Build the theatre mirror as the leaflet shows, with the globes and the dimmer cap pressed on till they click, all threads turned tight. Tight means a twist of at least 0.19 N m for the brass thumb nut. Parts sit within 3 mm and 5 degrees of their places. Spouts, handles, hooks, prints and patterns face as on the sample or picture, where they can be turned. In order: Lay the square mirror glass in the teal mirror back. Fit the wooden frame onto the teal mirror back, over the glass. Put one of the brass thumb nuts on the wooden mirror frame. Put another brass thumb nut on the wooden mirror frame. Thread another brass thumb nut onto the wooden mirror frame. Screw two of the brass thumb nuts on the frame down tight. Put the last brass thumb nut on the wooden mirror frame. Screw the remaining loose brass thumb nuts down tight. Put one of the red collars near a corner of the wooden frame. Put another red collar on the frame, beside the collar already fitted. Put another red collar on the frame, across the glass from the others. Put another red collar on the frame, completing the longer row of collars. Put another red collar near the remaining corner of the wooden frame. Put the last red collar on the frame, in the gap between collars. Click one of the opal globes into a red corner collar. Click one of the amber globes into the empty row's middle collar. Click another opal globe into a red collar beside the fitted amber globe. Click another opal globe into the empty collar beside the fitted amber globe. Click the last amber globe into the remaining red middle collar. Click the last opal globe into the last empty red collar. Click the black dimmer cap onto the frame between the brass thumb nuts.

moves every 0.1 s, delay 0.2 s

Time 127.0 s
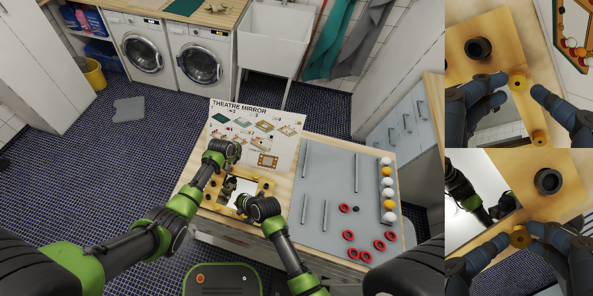C558 R520726313502600498568497426017t500482645i512516647m488515646e560653222 L507723369500600500567500574024t500521645i512480647m488480646e459646280 E500557

hold
hold
Rt500508498i500493498m500495499
Rt500509497i500492497m500493498
Rt500510497
Rt500509497
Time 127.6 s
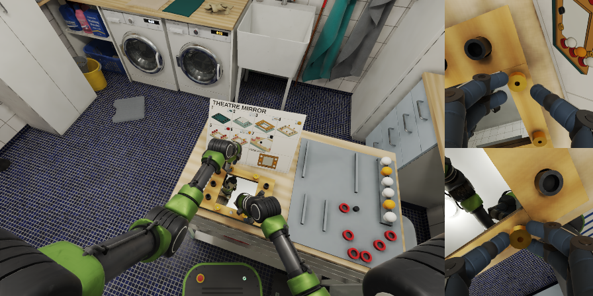C558 R520726314502600498568497426017t500483645i512516646m488516646e560653222 L507723369500600500567500574024t500521645i512480647m488480646e459646280 E500557

Rt500507497i500493497m500494498
R500501498501500501500t500506498i500493498m500495498
R501503498502500502500i500494498
R500504498502500502500t500507498
R500503499i500493498
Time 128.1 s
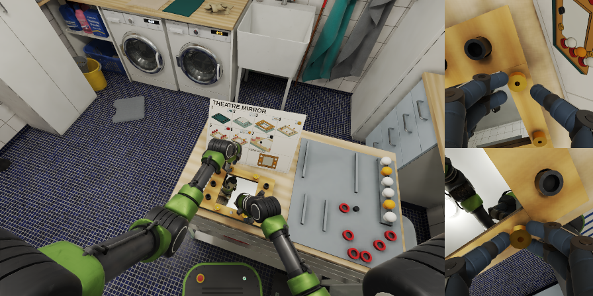C558 R520726314502600498568498426016t500483645i512516646m488515646e560652222 L507723369500600500567500574024t500521645i512480647m488480646e459646280 E500557

R499502499
R499501498
hold
R500500498
R501499499
